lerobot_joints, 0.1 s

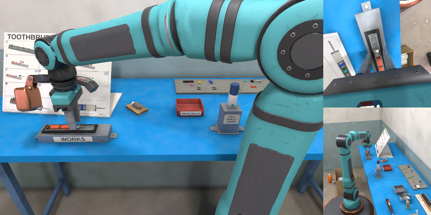R joints -61 -8 113 0 75 -30, 309 446 60, 0 0 -100, -100 -2 0, 32. Camera -250 168 460, 85 1 -53, 1 -100 0
{"j1.pos": -61.0, "j2.pos": -7.5, "j3.pos": 112.7, "j4.pos": -0.1, "j5.pos": 74.7, "j6.pos": -30.2, "grip.pos": 29}

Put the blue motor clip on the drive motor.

{"j1.pos": -58.7, "j2.pos": -8.6, "j3.pos": 112.1, "j4.pos": -0.1, "j5.pos": 76.4, "j6.pos": -32.5, "grip.pos": 29}
